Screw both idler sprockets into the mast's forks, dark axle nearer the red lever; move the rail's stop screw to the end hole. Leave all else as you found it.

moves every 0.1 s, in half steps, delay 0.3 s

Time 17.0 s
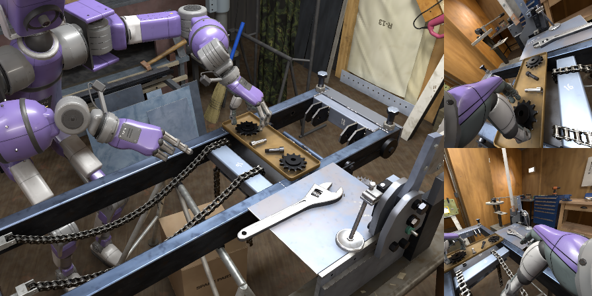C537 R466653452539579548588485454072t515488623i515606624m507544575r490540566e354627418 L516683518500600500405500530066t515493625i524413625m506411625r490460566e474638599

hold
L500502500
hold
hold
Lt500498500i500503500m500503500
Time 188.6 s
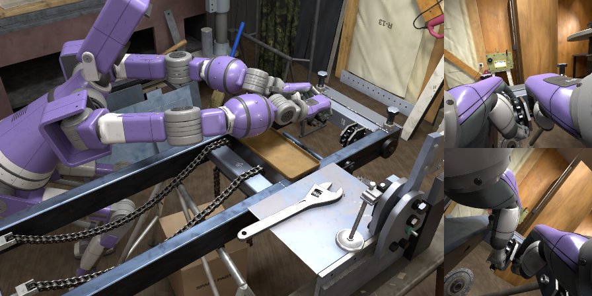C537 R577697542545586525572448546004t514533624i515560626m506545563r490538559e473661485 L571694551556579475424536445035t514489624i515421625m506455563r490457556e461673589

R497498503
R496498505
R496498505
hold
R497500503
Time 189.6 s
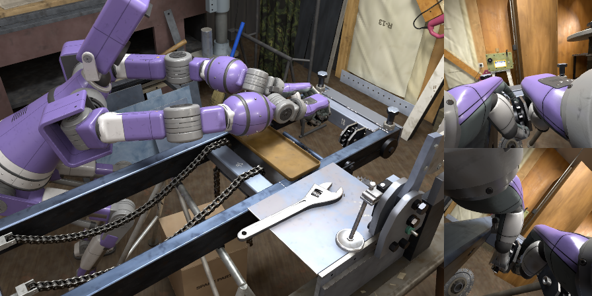C537 R576697544545586525572448546004t514533624i515560626m506545563r490538559e473659485 L571694551556579475424536445035t514489624i515421625m506455563r490457556e461673589

hold
hold
hold
hold
hold
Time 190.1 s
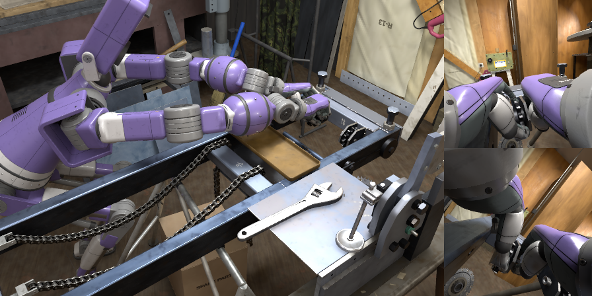C537 R576697544545586525572448546004t514533624i515560626m506545563r490538559e473659485 L571694551556579475424536445035t514489624i515421625m506455563r490457556e461673589

Rt502511497i502489496 L500498500t501487499i501511499
Rt500502499i500497499 Lt500497500i500503500
Rt500499500i500501500 Lt500501500i500499500
Rt500499500i500501500 Lt500502500i500499500
R498500499t501499500i500502500 L498500499t500502500i500498500
Rt501498500i500502500 Lt500502500i500498500
Rt501494500i500507500m500500502r500500502 Lt500504500i500494500m500501503r500501502
Rt501495500m500500504r500501504 Lt501503500m500500506r500502506
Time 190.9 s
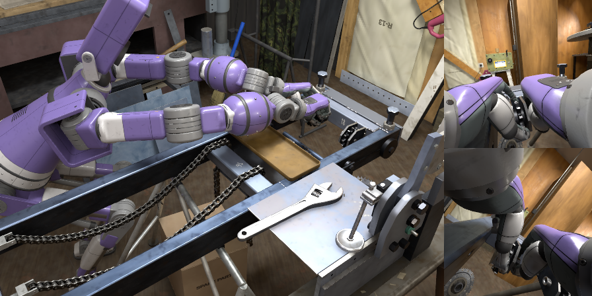C537 R576697544545586525572448546008t513531624i515562626m506545563r490538559e473659485 L571694551556579475424536445039t514492624i515419625m506455563r490457556e461673588

Ri500504499m500500505r500501505 Lt501500500m500500506r500503507
Rm500499507r500501504 Lm500500506r500502506
Rr500501503 Lm500501505r500501504
Rm500500502r500501502 Lm500501504
Rm500500502
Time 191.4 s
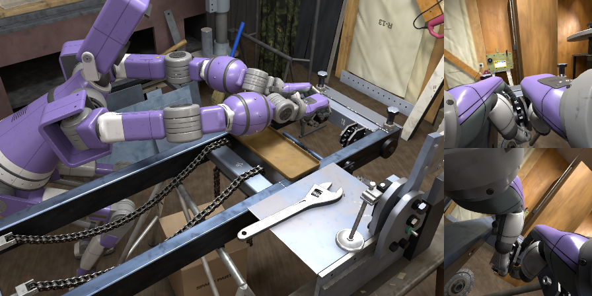C537 R576697544545586525572448546016t515526624i515569625m507545568r490539563e473659485 L571694551556579475424536445045t515494624i515413625m506456569r490460562e461673589

Rm500500502 Lr500500501
R500498500r500500501 L500498500
R499494497m500500502 L498492499
R496488492 L495486496
R492480487e494494481 L491478495
R489474482e490496474 L490472492
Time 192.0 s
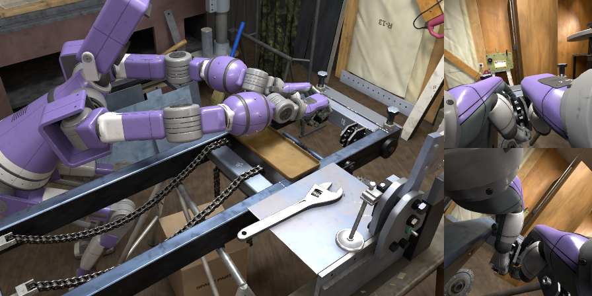C537 R576697544545586525572448546016t515525624i516569625m507544573r490540566e473659485 L571694551556579475424536445043t515493624i515413625m506457574r490460566e461673589

R485466476e484494465 L490468492
R481460467e481492460 L487464489
R476458463e481496456 L481464487
R470458463500502500500e475502448 L478464484
R456454460503502499500e465498438 L475460481e495468509
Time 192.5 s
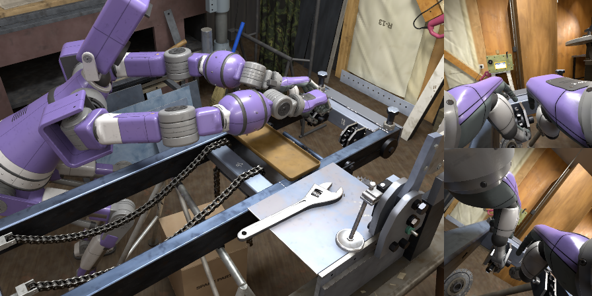C537 R573690539545586525572448546016t515525624i516569625m507544574r490540566e470657480 L569687549556579475424536445043t515493624i515413625m506457574r490460566e461670590

R443456462503504497500e459498432 L472464482e497468510
R430456464503504497500e451512425 L477470486
R419452463506506496500e449524424 L485478489
R416456462506506496500e449530431 L492492493
R415454464506506496500e449536437
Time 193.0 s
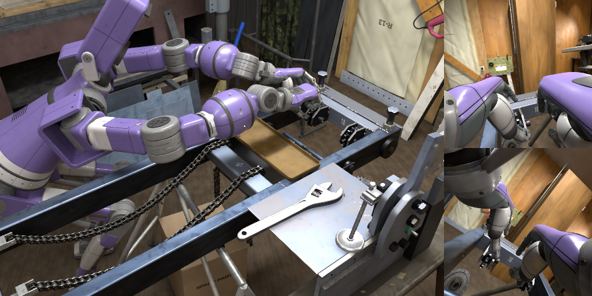C537 R562678529547584525572446543016t515525624i516569625m507544574r490540566e463657465 L562677545556579475425536445043t515493624i515413625m506457574r490460566e461663592

R420458468504506495500e455536450
R428464470503506497500e462532460
R446474478503504499500e471520472
R464482486e480510483
R483492494
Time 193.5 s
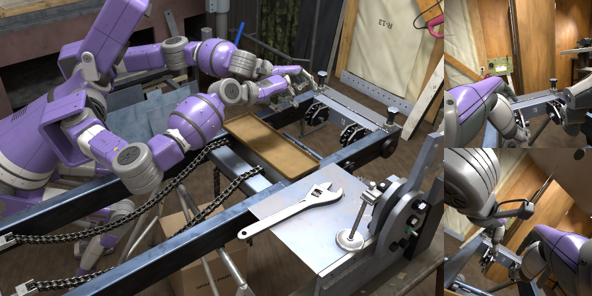C537 R540666519554580526572440536016t515525624i516569625m507544574r490540566e449665447 L561675544556579475424536445043t515493624i515413625m506457574r490460566e460662592

hold
hold
hold
R500498500 L500496500
R498486499501500498500e507508504 L498484499e495484496
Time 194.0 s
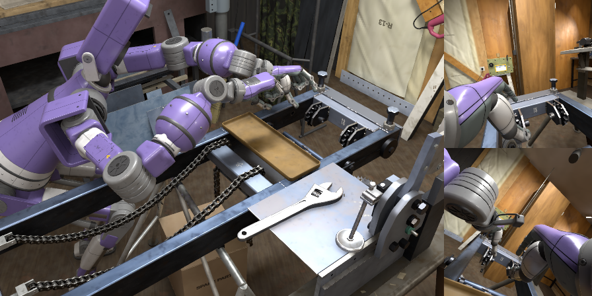C537 R534663516554580526572440535016t515525624i516569625m507544574r490540566e444667443 L561675544556579475424536445043t515493624i515413625m506457574r490460566e460662592

R497468501e512508508 L498466499e489468490
R496454501e515500513 L496450499501500498500e485454487
R498450499e515496518 L498450499e486456485
R501458498e511492516 L500458500e487462483
R502460501e506486515 L500462500e485460482
R500460500e504480514 L500460500e483456480
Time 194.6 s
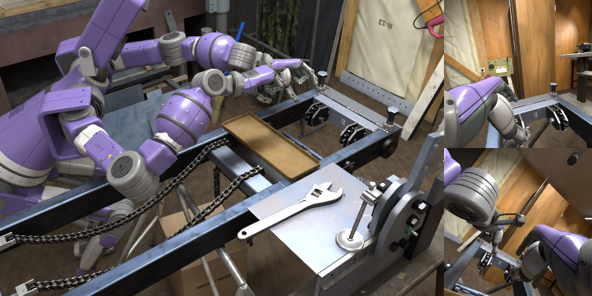C537 R533656516555579526571439535016t515525624i516569625m507544574r490540566e447668445 L560668543556579475425536445043t515493624i515413625m506457574r490460566e458656591

R502460501e507482517 L502458501e483456475
R502468501e508490520 L502468501e485466476
R504476499e505494518 L504480501499500502500e486468479
R504492499e503506518 Le489480482
Re505512512 L502502501
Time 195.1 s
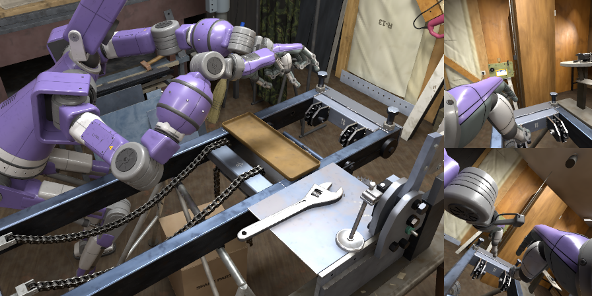C537 R533644516555580526571439535016t515525624i516569625m507544574r490540566e449664449 L560657543556579475425536445043t515493624i515413625m506457574r490460566e454644585

hold
hold
R500494500500500500500
hold
R500500500 L502498501501500498500
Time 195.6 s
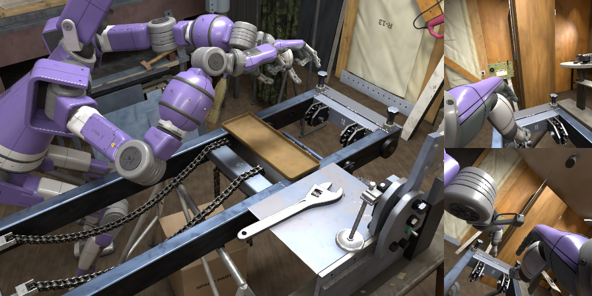C537 R534642516554580526572440535016t515525624i516569625m507544574r490540566e450665453 L561655544555579475424535445043t515493624i515413625m506457574r490460566e452641582

L506492502506502496500
L510482503512504489500
L512472502519506481500
L516462503527510475500
L519452500535512471500
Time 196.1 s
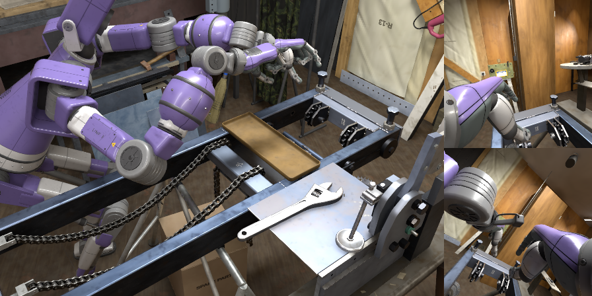C537 R534642516554580526572440535016t515525624i516569625m507544574r490540566e450665453 L561654544556579476425537446043t515493624i515413625m506457574r490460566e452641582

L520444496543516466500
L516440489552520462500
L513438481559522460500
L507438471569524457500
L500446460577526458500
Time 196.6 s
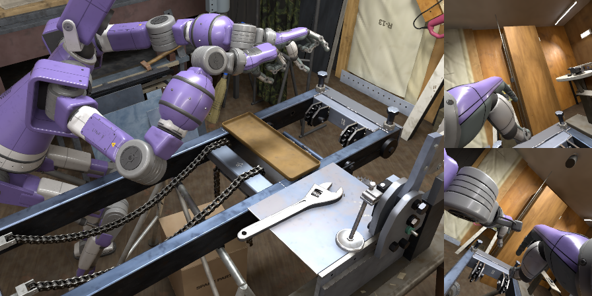C537 R534642516554580526572440535016t515525624i516569625m507544574r490540566e450665453 L566643544572569490432566468043t515493624i515413625m506457574r490460566e452639582

L495460452586528461500
L490478446594528463500
L484496444602528464500
L485522451607524470500
L488544465614520474500
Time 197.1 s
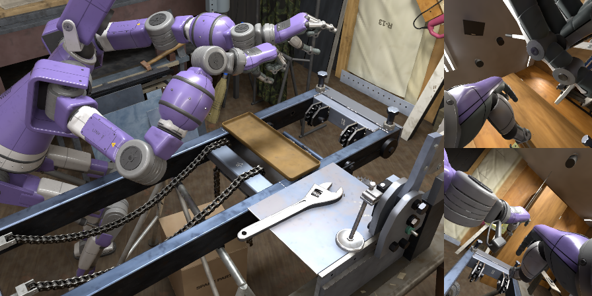C537 R534642516554580526572440535016t515525624i516569625m507544574r490540566e450665453 L568627537592538507462586534043t515493624i515413625m506457574r490460566e452638582

L493562483618516480500
L499574508621512483500
Re500500500 L500578525616510487500e501496509
Re500498500 L491578520595512497500e504500514
Re500500500 L480570508575512503500e503502516
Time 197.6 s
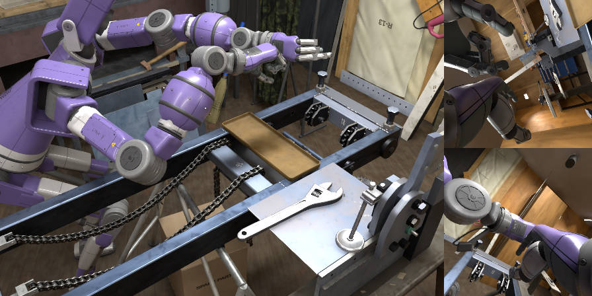C537 R534642516554580526572440535016t515525624i516569625m507544574r490540566e450665453 L565633526600504508492517598043t515493624i515413625m506457574r490460566e452637584

Re500500500 L475558506566512505500e505502518
L479542514561510501500e502504520
L482528522558508498500e502504520
L487516527554506495500e502502520
Re503504503 L490504530551502493500e503500516
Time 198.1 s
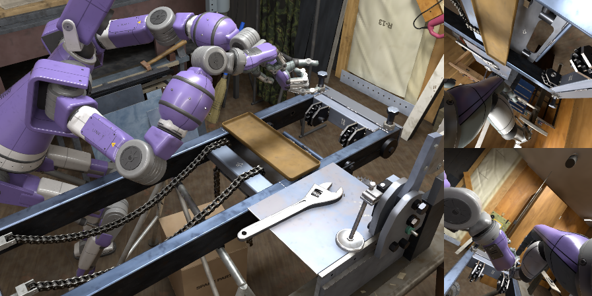C537 R534642516554580526572440535016t515525624i516569625m507544574r490540566e450665453 L562652529600498495502438578043t515493624i515413625m506457574r490460566e453636588

L494496532545500491500e502500513
L494486530539498490500e500498513
L497484528533498490500e502504513
L499480529528496490500e503504511
L500484525523496493500e502506507
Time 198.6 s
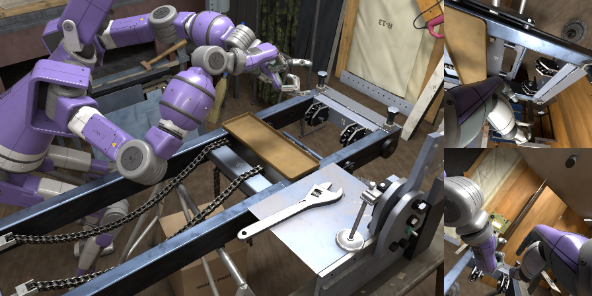C537 R534641516554580526572440535016t515525624i516569625m507544574r490540566e450665453 L559655536599497489501408540043t515493624i515413625m506457574r490460566e453637593

L500484521517496493500e502500507
L499486515513496494500e501500503
L499492508
R500500500 L499496502503498499500
hold
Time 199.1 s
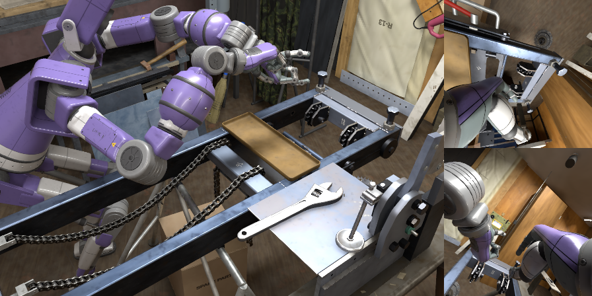C537 R534642516554580526572440535016t515525624i516569625m507544574r490540566e450665453 L558651543599491491493402516043t515493624i515413625m506457574r490460566e454637596

hold
hold
Lt508492500i504494500m499501495r500501496
Lt508485501i504491500
Lt507484500i504491499m499501495r500501496
Lt505482498i504491499m500501496r500501497
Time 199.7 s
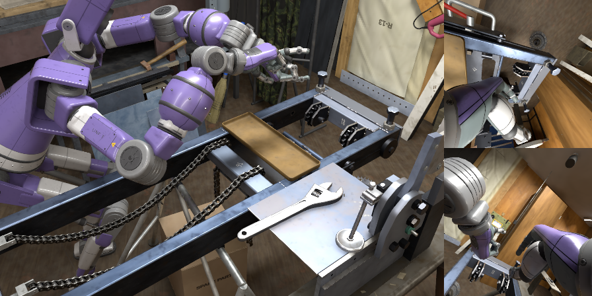C537 R534642516554580526572440535016t515525624i516569625m507544574r490540566e450665453 L558650544599490492491401512043t515493624i515413625m506457574r490460566e454637596

Lt505480495i504491498m500501496r500501497
Lt505480494i504491498m500501497
Lt504481492i502491497m500501498
Lt503482491i501492497
Lt503483490i501492497
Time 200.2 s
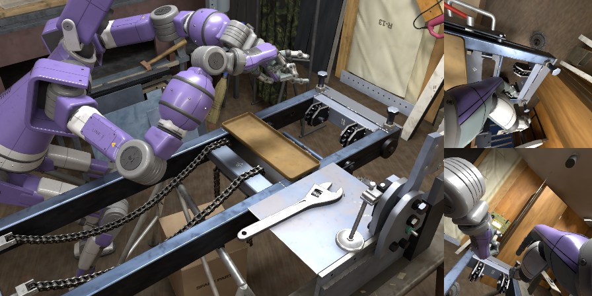C537 R534642516554580526572440535016t515525624i516569625m507544574r490540566e450665453 L558650544599490492491401513026t526470623i521399624m505459566r490462560e454637596

Lt502484488i501492496
Lt501485488i501492496
Lt501487490i501492496
Lt500488491i500492496
L501500503t500488490i501492495
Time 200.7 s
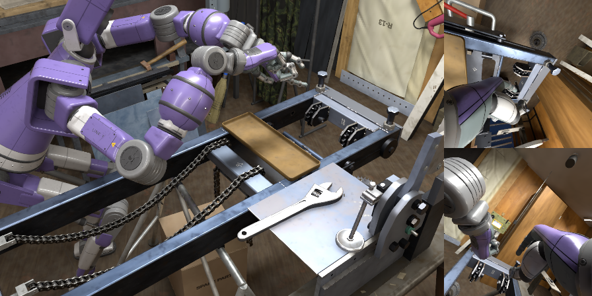C537 R534642516554580526572440535016t515525624i516569625m507544574r490540566e450665453 L558650544599490492491401513003t531441609i524386620m505459564r490462559e454637596

L501500504t500489490i501493495 B500500499
L499500508i501494495 B500500497
L499500510t500496495i501493495 B500500496
L500500513500498500500i501493494 B500500495
L501500517500496500500i500494495 B500500494
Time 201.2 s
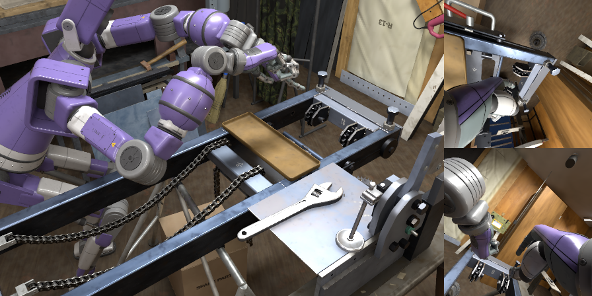C537 R534642516554580526572440535016t515525624i516569625m507544574r490540566e450665453 L558650545599490492491401513000t532422593i525373612m505459564r490462559e454637596

L500500519t500499498i500496496 B500500493
L501500521500498500500i500495495 B500500493
L503500524500496500500i501496495 B500500492
L501500528500496500500t500500498i501496495 B500500490
L499500529500496500500i501496496 B500500489
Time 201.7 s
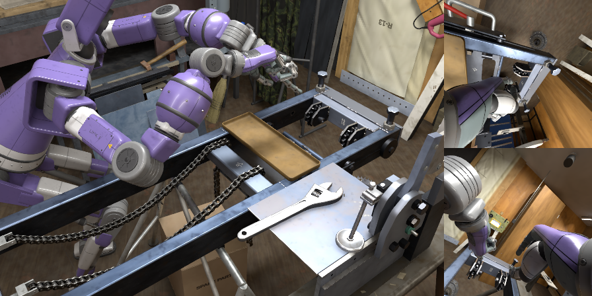C537 R533642513555580525572440533016t515525624i516569625m507544574r490540566e448665451 L558650544599490492491401513000t531418588i526363604m505459564r490462559e455637597

L500500534500494500500i500497497 B500500489
L501500534500494500500 B500500488
L501500536500494500500 B500500487
L500500538500494500500 B500500486
L501500542500494500500 B500500485
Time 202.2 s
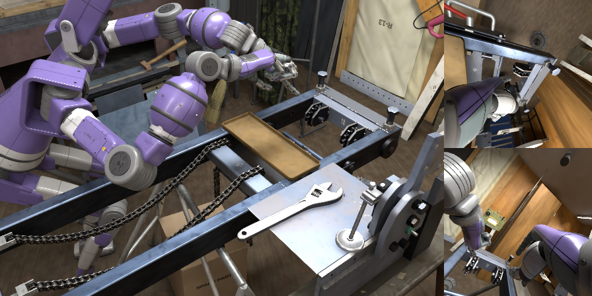C537 R532642506556580523574440531016t515525624i516569625m507544574r490540566e444665448 L558650545599490492491401513000t531417585i527357597m505459564r490462559e457637599

L500500544500494500500 B500500483
L500500546500494500500 B500500483
L501500549500492500500 B500500483
L502500553500492500500 B500500482
L500500552500492500500e495490536 B500500481
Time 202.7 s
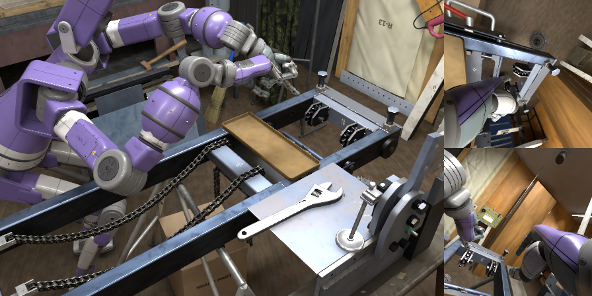C537 R529642497557580520575440527016t515525624i516569625m507544574r490540566e439665443 L558650545599490492491401513000t531417585i527357597m505459564r490462559e459636602

L499500554500492500500 B500500480
L501500555500492500500 B500500479
L502500559500492500500 B500501479
L499500561500492500500 B500501479
L500498563500490500500 B500500478
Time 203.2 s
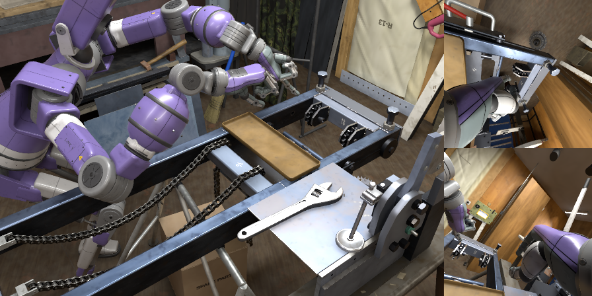C537 R525642485558580516577440522016t515525624i516569625m507544574r490540566e432665438 L558650545599490492491401513000t531417585i527357597m505459564r490462559e462635604

L501498561500490500500 B500500477
L501500561500490500500 B500500476
L499500567500490500500 B500500476
L499500567500490500500e490494543 B500500477
L500500565500490500500 B500500476
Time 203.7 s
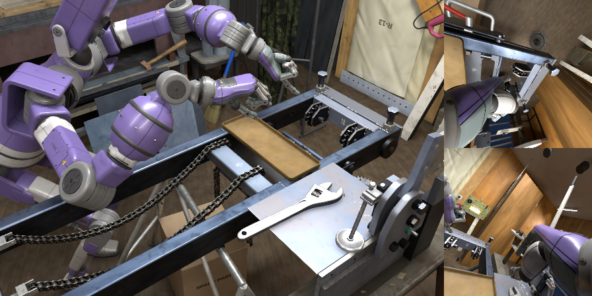C537 R520642472559580511578440515016t515525624i516569625m507544574r490540566e422665432 L558649545599490492491401513000t531417585i527357597m505459564r490462559e465636607

L500500565500490500500 B500500476
L500502570500490500500 B500500475
L502500572500490500500 B500500474
L500500570500490500500 B500500474
L499500569500490500500e486500542 B500500475
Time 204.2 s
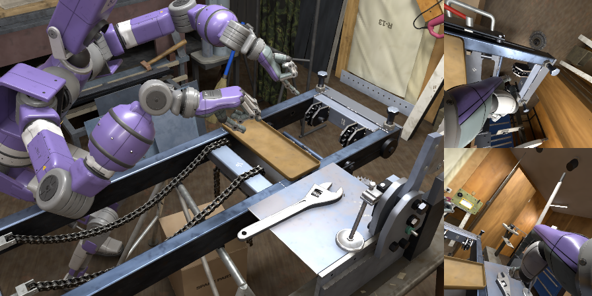C537 R512642458560580506579440508016t515525624i516569625m507544574r490540566e412665427 L558650545599490492491401513000t531417585i527357597m505459564r490462559e468635609

L500500570500490500500e484494543 B500500475
L500500570500490500500e484496543 B500500475
L500500571500488500500e486506544 B500500474
L500500571500488500500e486508542 B500500474
L500500571499490502500e484504543 B500500474
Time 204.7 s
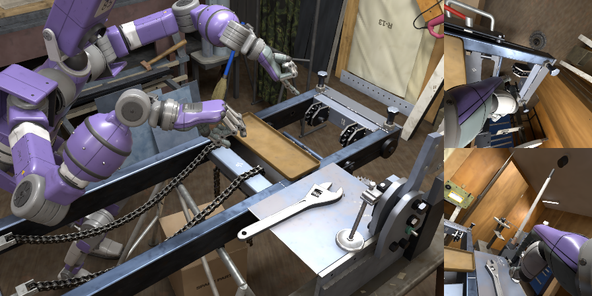C537 R503642443560580500580440501016t515525624i516569625m507544574r490540566e400665422 L558650545599489492491401513000t531417585i527357597m505459564r490462559e470636611

L500500570500490500500e484506541 B500501475
L500500570500490500500e482502542 B500501475
L500500570500490500500e483502541 B500500475
L499498569500490500500 B500500475
L499500567502490501500 B500500475
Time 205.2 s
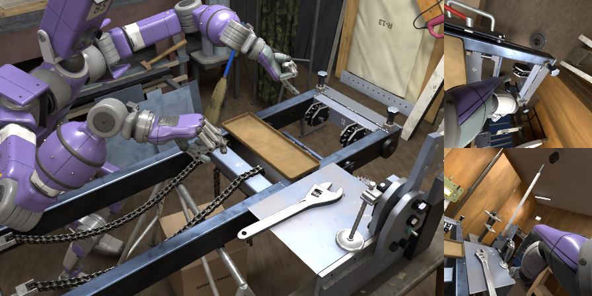C537 R492642430560580494579440493016t515525624i516569625m507544574r490540566e387665419 L558650546599490492491401513000t531417585i527357597m505459564r490462559e472637612

L501500568500490500500 B500500476
L501500568500490500500 B500500476
L500500565500490500500 B500500476
L500500563500490500500 B500500476
L500500563500490500500 B500500477
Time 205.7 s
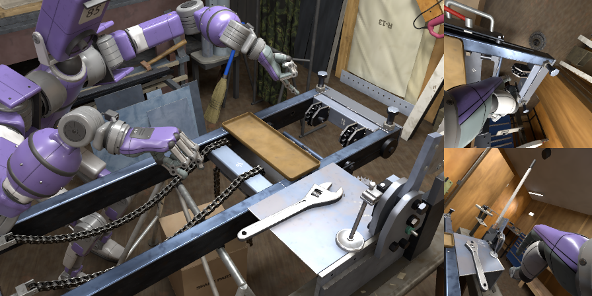C537 R480642418559580489578440486016t515525624i516569625m507544574r490540566e375665417 L558650546599490492491401512000t531417585i527357597m505459564r490462559e474639612

L500500559500490500500 B500500478
L500500559500490500500 B500500478
L500500557500492500500e481502532 B500500479
L501500555500492500500 B500500480
L500500557500492500500 B500500480
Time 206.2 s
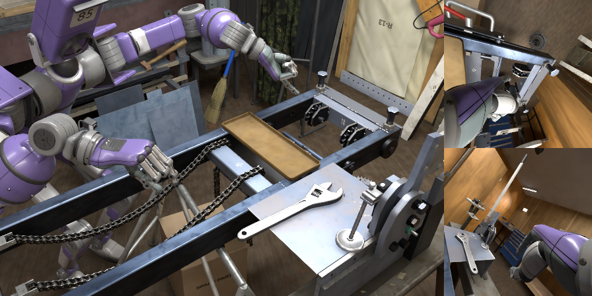C537 R469642408558580484577440479016t515525624i516569625m507544574r490540566e364665416 L558650546599490492491401512000t531417585i527357597m505459564r490462559e475642612

L500500552500492500500 B500500481
L499500548500492500500 B500500482
L499500548500492500500 B500500483
L502500547500494500500 B500500484
L500498544500494500500 B500500484
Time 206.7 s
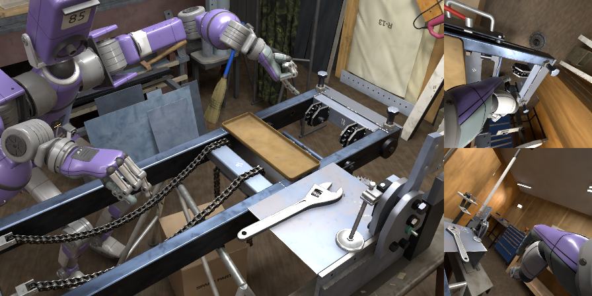C537 R458642400557580479575440473016t515525624i516569625m507544574r490540566e354665416 L558650546599490492491401513000t531417585i527357597m505459564r490462559e475644612

L500500540500494500500 B500500484
L500500538500494500500 B500501486
L501500536500494500500 B500501487
L501500536500494500500 B500500488
L500500532500494500500 B500500488
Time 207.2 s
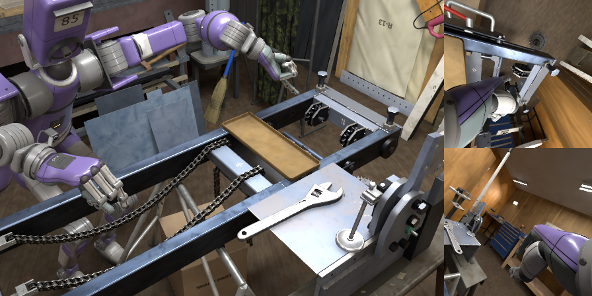C537 R448642394555580476573440469016t515525624i516569625m507544574r490540566e346665416 L558650545599490492491401513000t531417585i527357597m505459564r490462559e475646611

L500500527 B500500489
L502500526500496500500 B500500490
L502500526 B500500492
L500500521500498500500 B500500492
L499500516500498500500 B500500494
